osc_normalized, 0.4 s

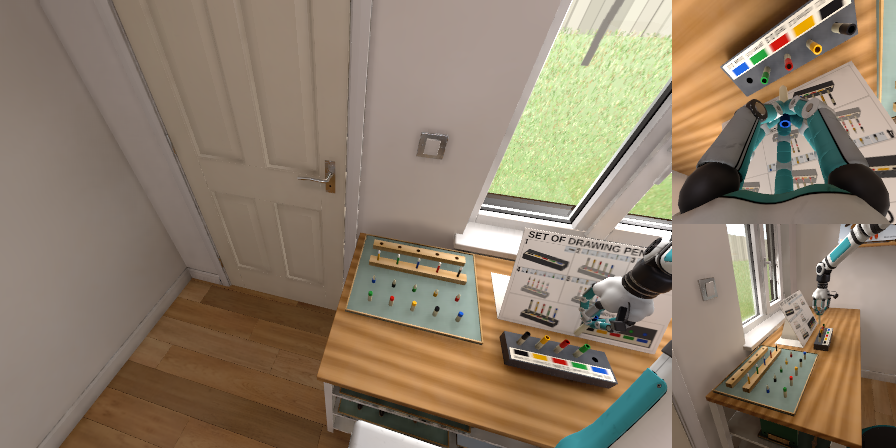R 553 -308 180, 5 0 -100, 99 15 5, 8, tips 0 -9 147, 11 -3 147, 8 10 147, -8 11 147, -11 -4 147. Base. Camera 22 209 845, 70 21 -68, 28 -96 0

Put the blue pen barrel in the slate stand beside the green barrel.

[-0.122, -0.378, 0.001, 0.005, 0.012, 0.001, 1.00, 0.000, 0.000, 0.000, 0.000, 0.000, 0.000, 0.000, -0.004, -0.011, 0.000, 0.000, 0.000, -0.006, 0.001, 0.002, 0.000, 0.000, 0.000]
